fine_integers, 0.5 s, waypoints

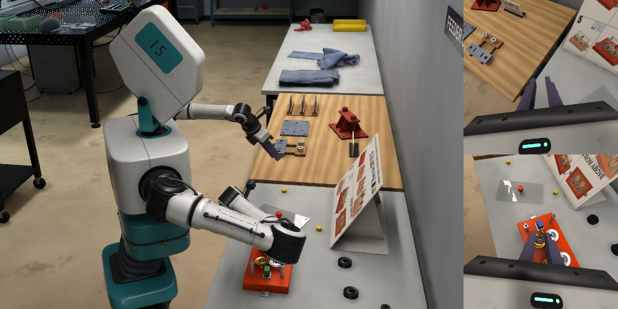R 389 -38 96, 52 32 -79, 52 -85 0, 24. L 594 379 160, 56 11 -82, 20 -98 1, 25. Base. Camera -121 -1372 1059, 26 87 -43, 95 -31 -3
38922,-3816,9575,-27131,-7627,-9257,2372,59376,37909,15972,-29284,-3013,-9251,2467,0,0,0

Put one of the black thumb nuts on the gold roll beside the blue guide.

39119,-3634,8795,-27125,-7496,-9386,10,59376,37921,15974,-29284,-3015,-9251,2467,3,0,0
